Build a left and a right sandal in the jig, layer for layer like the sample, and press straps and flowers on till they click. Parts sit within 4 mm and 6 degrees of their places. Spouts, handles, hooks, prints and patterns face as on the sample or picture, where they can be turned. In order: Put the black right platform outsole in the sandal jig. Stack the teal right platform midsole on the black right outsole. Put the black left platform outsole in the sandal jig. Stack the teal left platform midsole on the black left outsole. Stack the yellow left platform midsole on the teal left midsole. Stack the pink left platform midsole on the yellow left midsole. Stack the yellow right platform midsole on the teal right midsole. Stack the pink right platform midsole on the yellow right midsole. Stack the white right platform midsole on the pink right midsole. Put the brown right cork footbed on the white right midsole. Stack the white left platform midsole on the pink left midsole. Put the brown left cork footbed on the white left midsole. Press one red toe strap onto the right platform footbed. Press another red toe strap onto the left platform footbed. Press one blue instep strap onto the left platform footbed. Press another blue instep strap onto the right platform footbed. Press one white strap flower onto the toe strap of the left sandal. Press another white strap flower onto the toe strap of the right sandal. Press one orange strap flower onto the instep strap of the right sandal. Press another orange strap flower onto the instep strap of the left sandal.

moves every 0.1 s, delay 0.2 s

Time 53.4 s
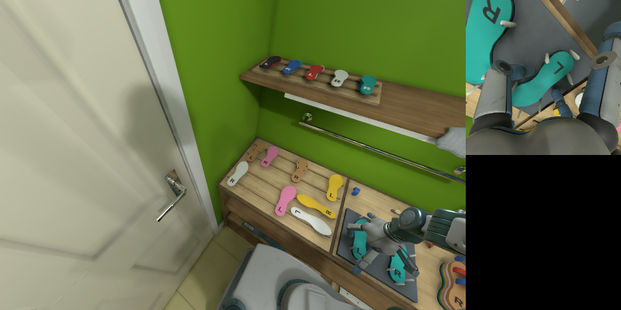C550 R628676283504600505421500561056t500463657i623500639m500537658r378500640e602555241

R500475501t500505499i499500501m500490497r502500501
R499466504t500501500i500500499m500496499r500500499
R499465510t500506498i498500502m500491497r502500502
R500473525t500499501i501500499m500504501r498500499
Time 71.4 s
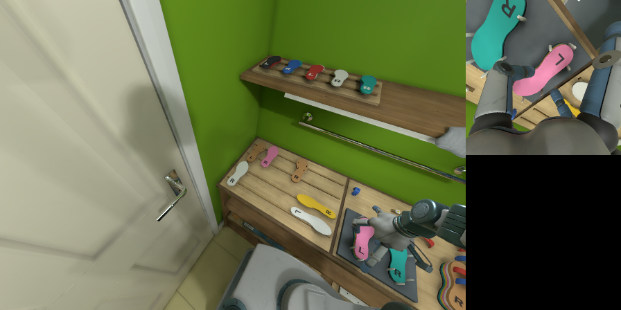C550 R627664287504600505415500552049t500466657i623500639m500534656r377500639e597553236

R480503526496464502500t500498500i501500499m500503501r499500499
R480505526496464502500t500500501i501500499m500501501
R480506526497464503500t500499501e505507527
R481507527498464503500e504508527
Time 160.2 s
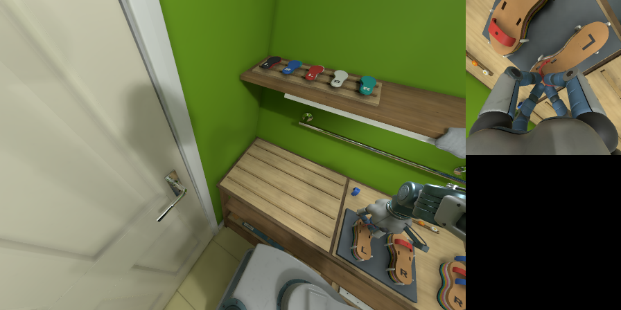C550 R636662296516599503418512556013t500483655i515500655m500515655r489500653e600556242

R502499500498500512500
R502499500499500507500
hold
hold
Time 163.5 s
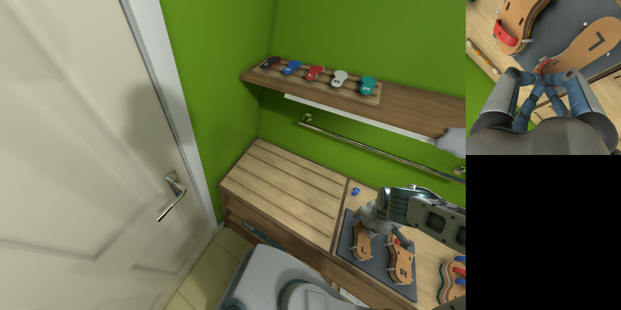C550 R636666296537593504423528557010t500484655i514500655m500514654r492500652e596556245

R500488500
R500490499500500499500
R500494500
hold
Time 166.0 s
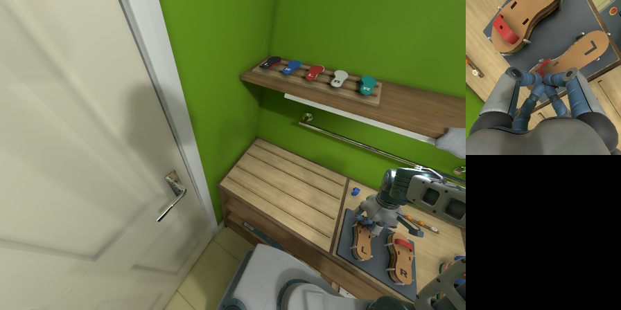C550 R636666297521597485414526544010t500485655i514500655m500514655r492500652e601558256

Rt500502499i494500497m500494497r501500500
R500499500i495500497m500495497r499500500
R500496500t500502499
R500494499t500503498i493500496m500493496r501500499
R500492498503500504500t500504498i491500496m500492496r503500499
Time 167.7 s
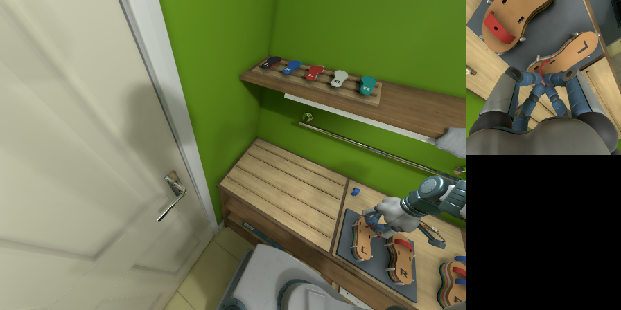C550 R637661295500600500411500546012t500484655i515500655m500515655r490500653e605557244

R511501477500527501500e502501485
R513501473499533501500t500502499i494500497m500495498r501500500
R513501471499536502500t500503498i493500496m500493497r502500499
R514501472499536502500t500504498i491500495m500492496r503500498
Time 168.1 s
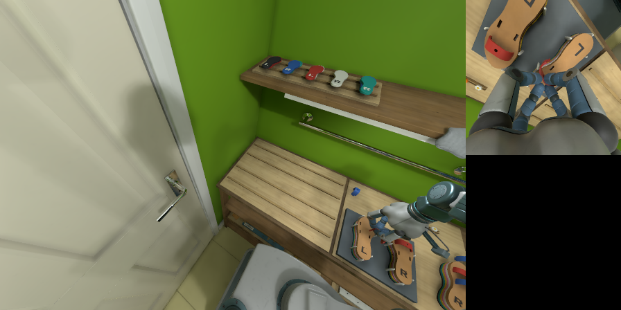C550 R640661288499600500429499571012t500484655i515500655m500515655r490500653e605557239

R514501471499536501500t500504498m500491495r504500498
R514500471498536501500
R514501471498536502500
R515501471498536502500
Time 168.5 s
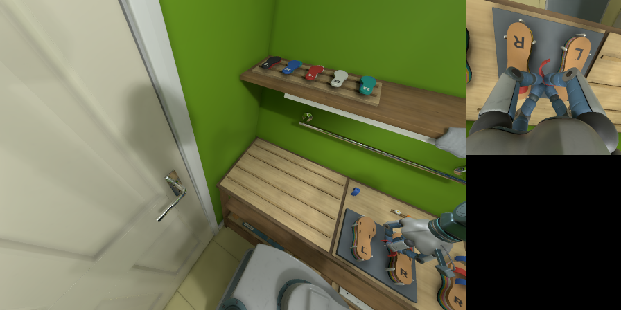C550 R646662276496600500476499597010t500485655i514500655m500514655r492500652e606556233

R514501471498536501500
R514501471497536501500
R514501471497536501500
R514501471497536501500e506502488
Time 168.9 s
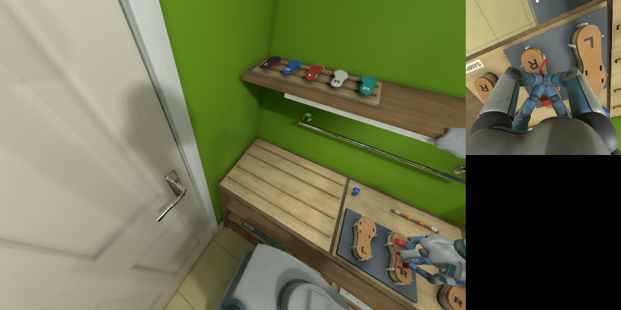C550 R652662263494600500529502596010t500485655i514500655m500514655r492500652e608556229

R514501471497536501500e506503488
R514501471497536501500
R514501472496536501500
R514501472496536501500
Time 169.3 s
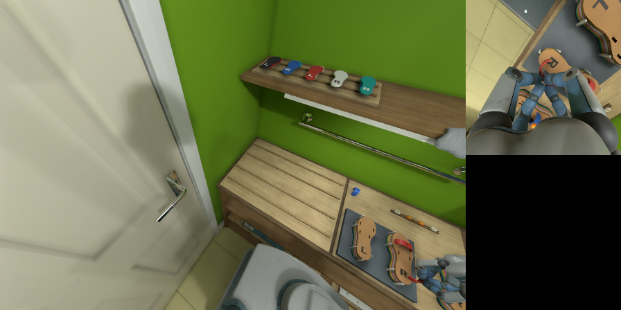C550 R658662250491600499574507567010t500485655i514500655m500514655r492500652e611557224

R514504471496536501500
R514507471496536501500
R514511472496535501500
R513515474496532500500
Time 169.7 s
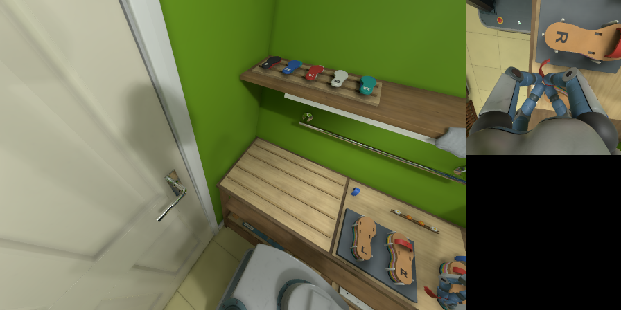C550 R664664238489599499598511518010t500485655i514500655m500514655r492500652e616558221

R508522483497522500500
R503527492498510500500
R501525498499503500500
R500519500
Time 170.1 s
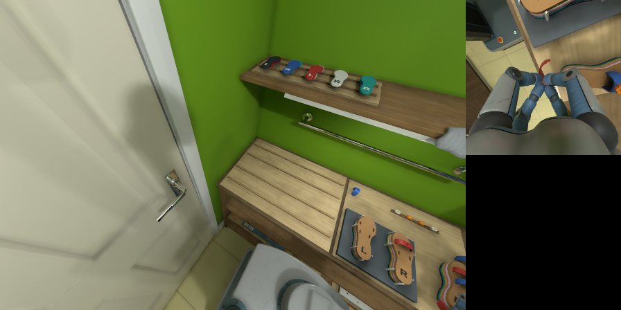C550 R669672229487599499597512479010t500485655i514500655m500514655r492500652e623562220

R500512500
R500508500
R500504500
R500503500m500492496
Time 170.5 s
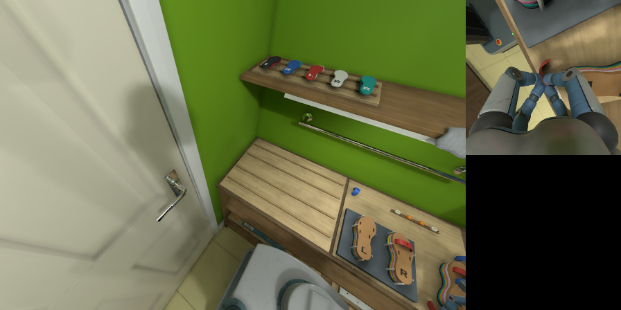C550 R669679229487599499597512477010t500485655i514500655m500514655r492500652e627564221

Rt500499500i498500498m500498498r496500501
Rt500490502i509500501m500509501r485500504
Rt500485503i516500503m500517503r478500505
Rt500485502i517500503m500518503r480500504
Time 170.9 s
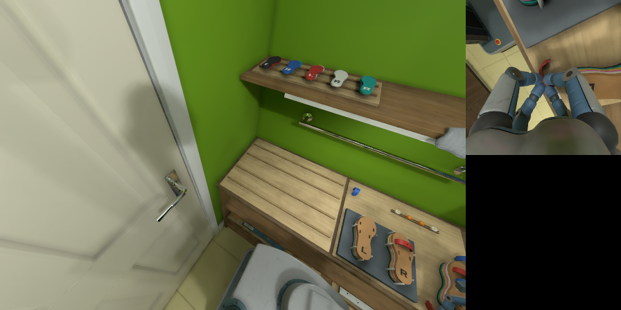C550 R669680229488599499597512477012t500484655i515500655m500514655r490500653e627565221

Rt500492501i511500502m500512502r488500502
Rm500505501
Rm500501500
hold
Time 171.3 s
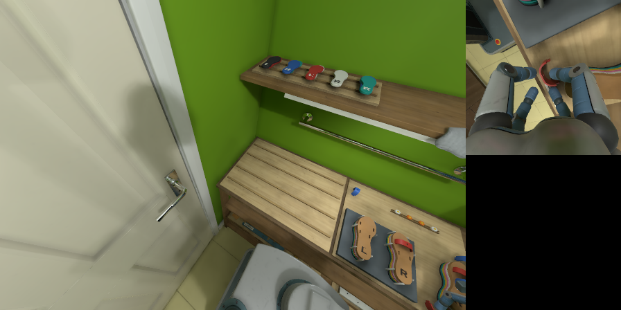C550 R669680229488599499597512477044t500468657i531500657m500531657r470500657e627565221

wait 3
R500497500
R500493500
R500489500e493497496
R500486501t500494500i506500500m500506500r494500500
R499485501503499498500t500482500i518500500m500518500r482500500
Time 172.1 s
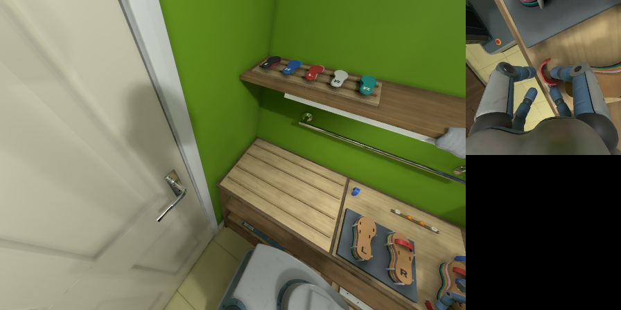C550 R669678229488599499597512477044t500468657i532500658m500532657r469500657e625564220

R499486502507496495500t500477500i523500500m500523500r476500500
R499489501510494492500r481500500
R499492501513493489500
R499494502514493488500
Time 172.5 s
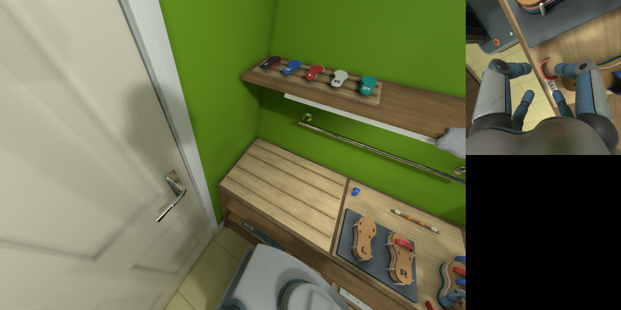C550 R669672229493600505598508482080t500450658i549500658m500549658r451500658e619560216

R499495502514493488500
R499496502514493487500i501500500
R498496502513492487500
R498497502513493486500
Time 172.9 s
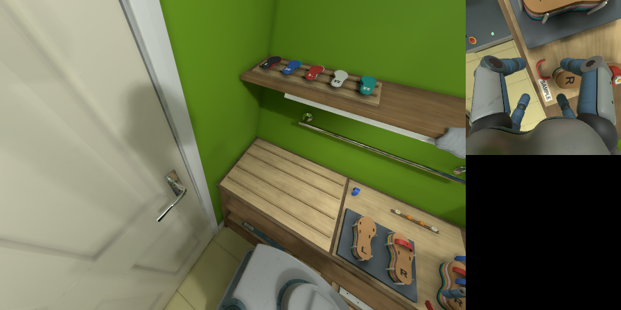C550 R669670231508597524599493493091t500445657i555500658m500555657r445500658e611558207

R499498503512493486500
R499498502512493486500
R499498502512493485500
R499498502512494485500
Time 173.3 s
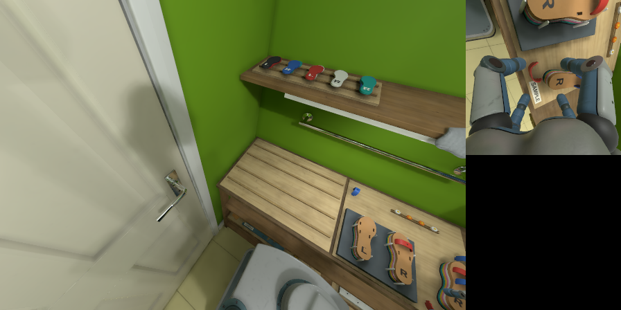C550 R669668233524587543596474501092t500445657i555500658m500555657r445500658e608558200

R498498503511495485500
R499499502509496488500
R499499501506497491500
R500500501503498495500
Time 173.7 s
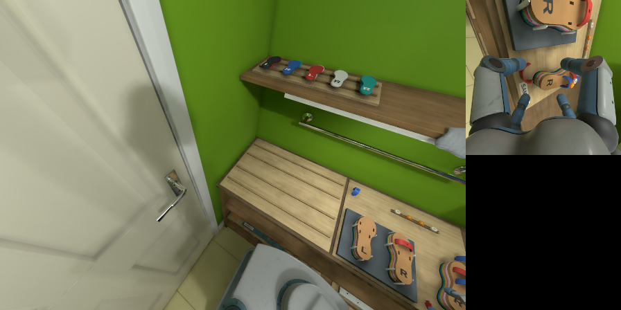C550 R669667234537572559588453502092t500445657i555500658m500555657r445500658e610562191

R500500501502499498500
hold
hold
hold
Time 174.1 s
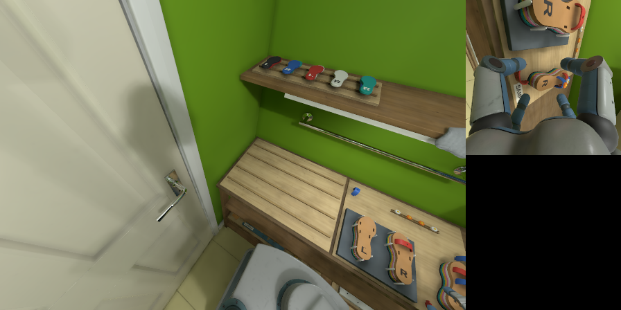C550 R669667234540567563585447502092t500445657i555500658m500555657r445500658e611564189

hold
R500508501500501500500
R501516503
R503516506500501500500
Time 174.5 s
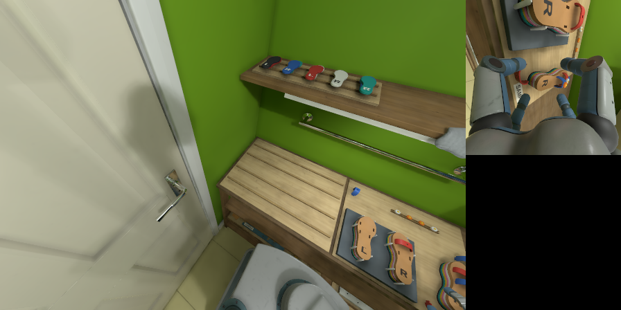C550 R669668234540567563585447502092t500445657i555500658m500555657r445500658e612564189

R505511507
R505507507
R504506505
R502504503
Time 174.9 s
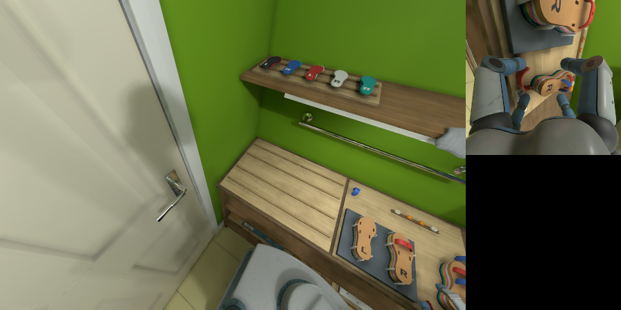C550 R671673237541567562585447501092t500445657i555500658m500555657r445500658e618568189

hold
R500500501
hold
Rt500511500i489500500m500490500r511500500
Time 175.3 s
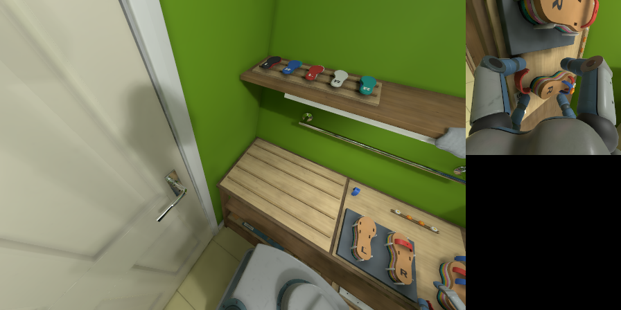C550 R671674238541567562585447501092t500445657i555500658m500555657r445500658e619568190

Rt500503500i495500500m500495500r505500500
Rt500507499i489500499m500489499r511500499
Rt500508498i487500497m500487497r513500497
Rt500501500i498500500m500499500r502500500
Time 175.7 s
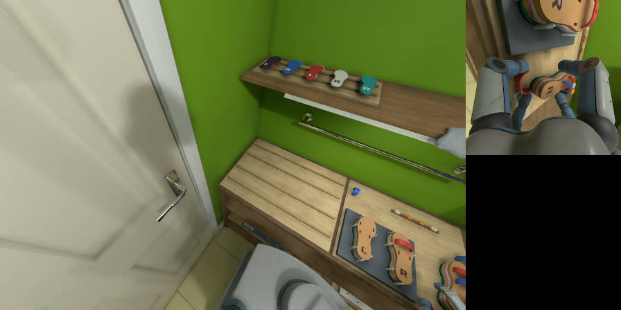C550 R671674238541567562585447501080t500450657i549500658m500549657r451500658e619568190

Rt500503500i497500500m500497500r504500500
Rt500506499i495500499m500495499r508500498
Rr510500498
Rt500508498i491500498m500492498r511500497
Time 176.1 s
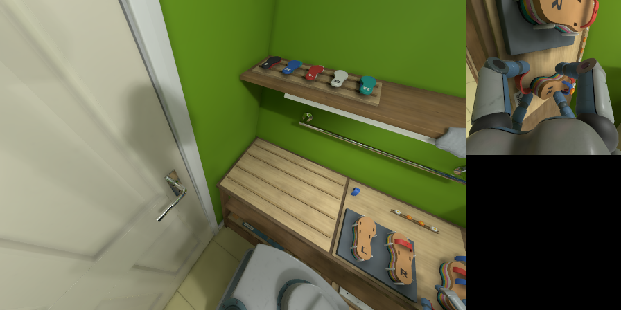C550 R671674238541567562585447501070t500453657i542500657m500542656r455500657e619568190

Rt500508499r511500498
Rt500507499i497500500m500497500r510500498
Rt500505500i502500501m500501501r508500499
Rt500503500i505500501m500504502r506500499
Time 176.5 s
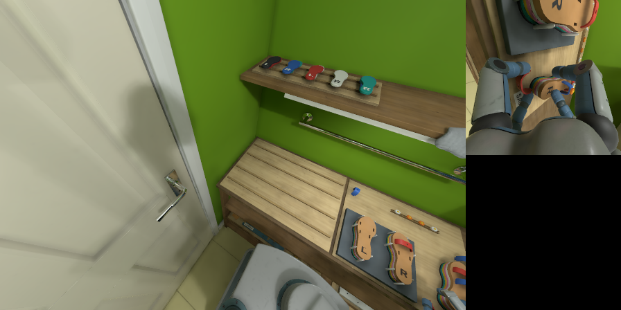C550 R671674238541567562585447501061t500455657i534500655m500535655r456500657e619568190

Ri506500502m500505502r504500500
Rt500502499i505500501m500505501r503500499
Rt500502500i504500501m500505501r503500500
R500498500t500501500i503500501r502500500
R500495500i503500500m500503500
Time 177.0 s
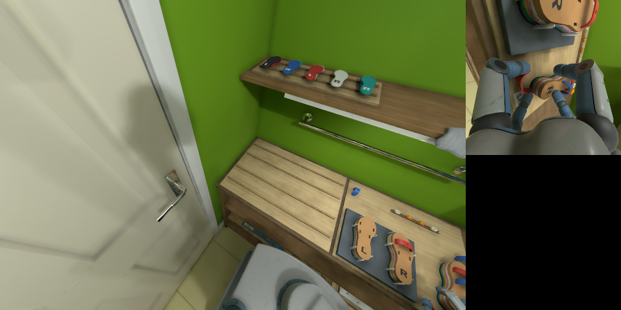C550 R671674238541567562585447501067t500454657i540500657m500540657r455500657e619568190

R500491500
R500484500i501500500
R500476501t500504500i498500500m500498500r506500499
R499476500502505505500t500506499i494500499m500494499r509500498
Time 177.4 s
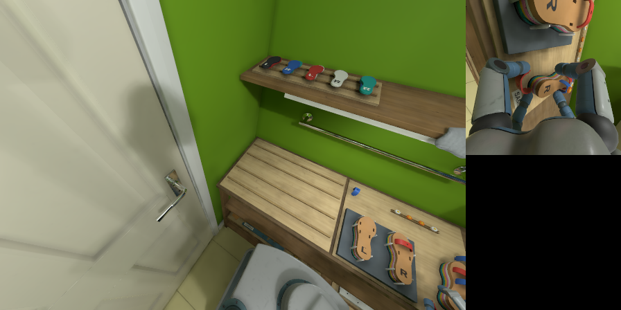C550 R671670238541567562585447501071t500454657i543500657m500543657r454500658e615566191

R498484497507513513500i494500499r510500498
R497493495512520519500t500504499i497500499m500497499r507501498e491496498
R497499495514524522500t500503499i501500500m500501500r505501499
R496502494514525523500t500502500i503500501m500503501r504501499
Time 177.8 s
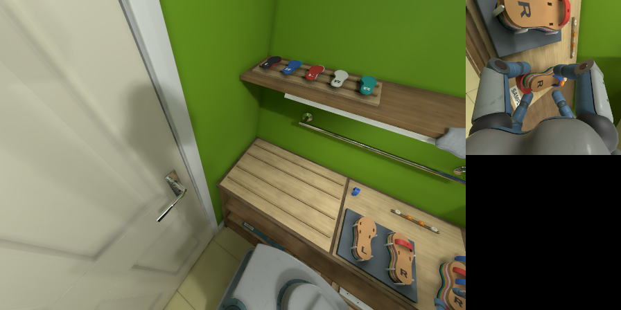C550 R671663237540568562591463481065t500455657i538500656m500538656r455500658e609561192

R496504495514525523500i504500501m500504501r503501500
R496505494514525523500t500501500
R495505494514526523500i503500500m500503500r502501499
R496505494513526523500r502501499
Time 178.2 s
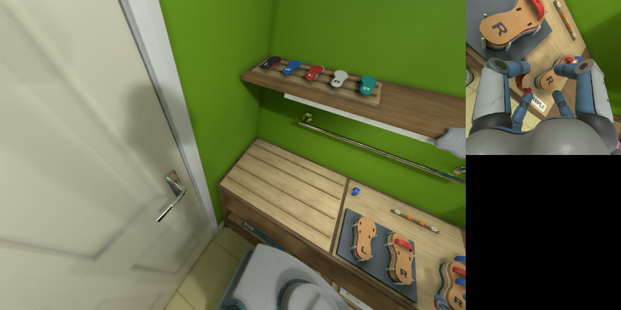C550 R669665234539569561583502444069t500454658i541500657m500541657r455500658e610561192

R496505495513526522500r502501499
R496505495514526522500t500502499i499500500m500499500r504501499
R496505494514526522500t500505499i496500500m500496500r508501499
R496505494513526522500t500506499i494500499m500494499r510501498
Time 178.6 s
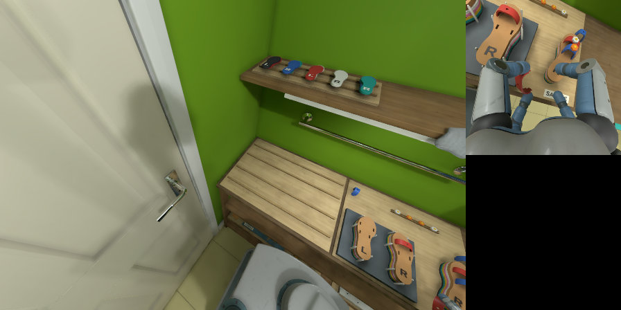C550 R667667232539570560549539422070t500454658i543500657m500543657r454500657e611561191

R496505494513526523500t500506499i494500499m500494499r510501498
R496505495513526523500t500505499i498500499m500498499r507501498
R496505495513527522500t500503499i501500500m500501500r505501499
R496505495513527521500t500502500i504500501m500504501r504501500
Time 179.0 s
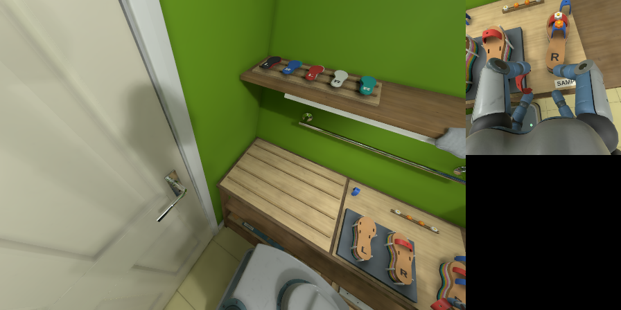C550 R665669229538572558500563422064t500455657i537500656m500537656r456500657e612561191

R496505494513527522500i504500501m500504501r503501500
R496505494513527522500t500501500i504500501m500504501r503501500
R496505495513527522500r502501499
R496505494513527521500i502500500r502501499
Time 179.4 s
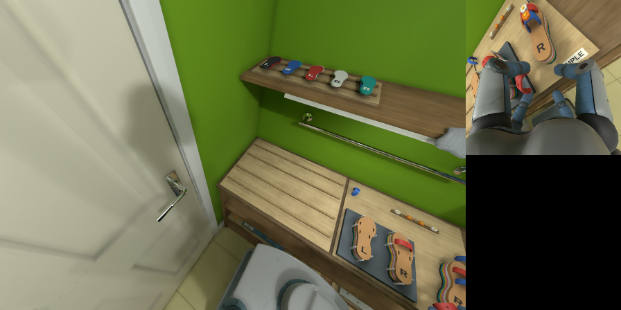C550 R664671227538573557451568446068t500454658i541500657m500541657r455500658e612561191

R496505494513527521500m500502500r502501499
R496504495511524519500t500502500m500501500r504501500
R497503497508518514500t500504499i497500499m500497499r507501499
R498502498505512509500t500505499i495500499m500494499r509501499
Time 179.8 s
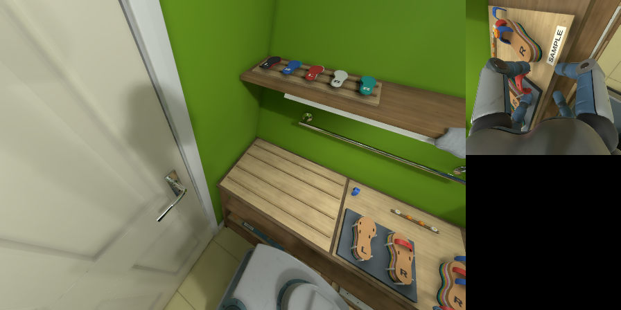C550 R662673225537574556417554484071t500454658i542500657m500543657r454500657e613561190

Rr508501498
Ri498500500m500498500r506501499
R500500500500500500500t500503499i501500500m500502500r504501499
Rt500502500i503500501m500503501r503501500
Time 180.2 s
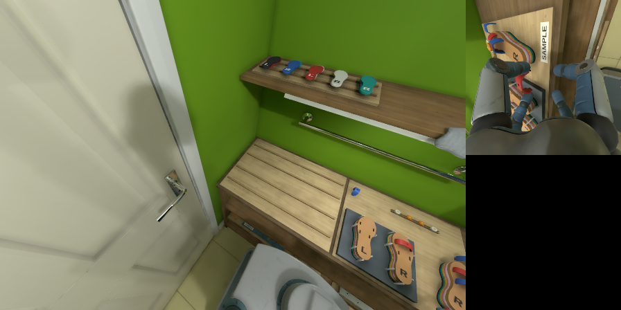C550 R661674224537574555412548495065t500454657i538500656m500538656r456500657e613561190

Rm500504501r503501500
Rt500501500i503500501r502501500
Rr502501499
Ri502500500m500502500r502501499
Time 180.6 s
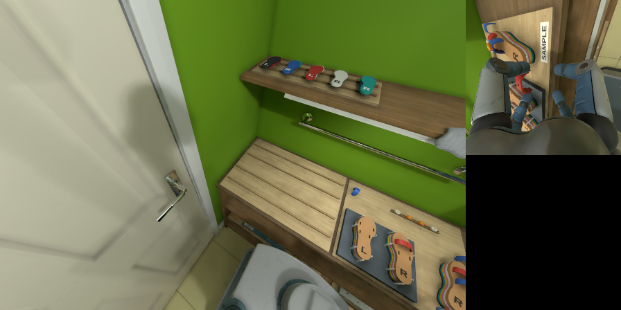C550 R661674224537574555412547496069t500454658i541500657m500542657r455500658e613561190

R501504500502500499500i502500500r502501499
R501512501506500497500i501500500
R500519501507500497500t500503499i498500499m500498499r506501499
R500521500t500505499i495500499m500495499r509501498
R499520501t500506499i494500499m500494499r510501498
